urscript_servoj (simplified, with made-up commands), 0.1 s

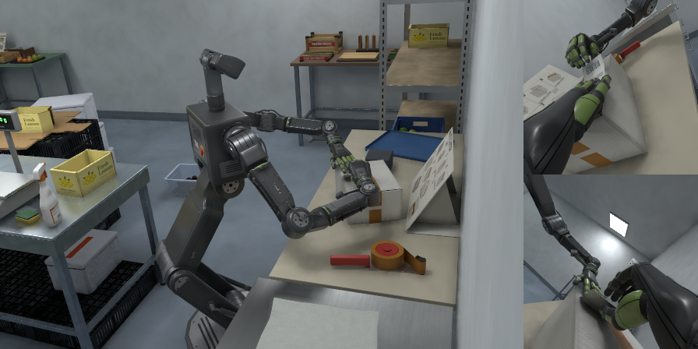R joints 15 44 -11 87 138 -65 -92, 475 -207 970, 34 78 -53, 10 53 84, 15, tips 16 33 124, 21 63 125, 4 62 125, -12 60 121, -28 63 110. L joints 66 17 -75 60 121 -61 -76, 511 -46 886, -7 -33 -94, 17 93 -34, 31, tips 55 -104 74, 27 -145 96, 4 -154 99, -18 -146 96, -40 -123 85. Torso joints 434. Base. Camera -471 -1771 1845, 31 85 -42, 92 -38 -9
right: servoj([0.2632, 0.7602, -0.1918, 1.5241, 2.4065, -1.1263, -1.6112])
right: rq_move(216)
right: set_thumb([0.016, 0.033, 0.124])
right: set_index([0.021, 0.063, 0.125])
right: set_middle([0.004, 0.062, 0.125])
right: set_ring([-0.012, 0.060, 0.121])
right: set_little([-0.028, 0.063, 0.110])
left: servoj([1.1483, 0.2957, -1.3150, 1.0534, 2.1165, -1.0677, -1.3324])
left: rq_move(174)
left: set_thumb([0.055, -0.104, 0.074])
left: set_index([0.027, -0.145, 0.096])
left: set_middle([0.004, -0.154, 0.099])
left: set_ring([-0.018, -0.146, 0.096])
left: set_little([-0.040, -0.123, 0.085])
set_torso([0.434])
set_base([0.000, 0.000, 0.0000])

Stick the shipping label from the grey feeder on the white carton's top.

right: servoj([0.2633, 0.7607, -0.1906, 1.5211, 2.4075, -1.1287, -1.6120])
right: rq_move(172)
right: set_thumb([0.015, 0.020, 0.123])
right: set_index([0.021, 0.068, 0.125])
right: set_middle([0.004, 0.066, 0.125])
right: set_ring([-0.013, 0.067, 0.122])
right: set_little([-0.027, 0.069, 0.110])
left: servoj([1.1543, 0.2919, -1.3308, 1.0498, 2.0994, -1.0677, -1.3195])
left: rq_move(215)
left: set_thumb([0.056, -0.104, 0.074])
left: set_index([0.027, -0.140, 0.100])
left: set_middle([0.004, -0.149, 0.105])
left: set_ring([-0.017, -0.143, 0.100])
left: set_little([-0.040, -0.122, 0.085])
set_base([0.000, 0.000, 0.0001])
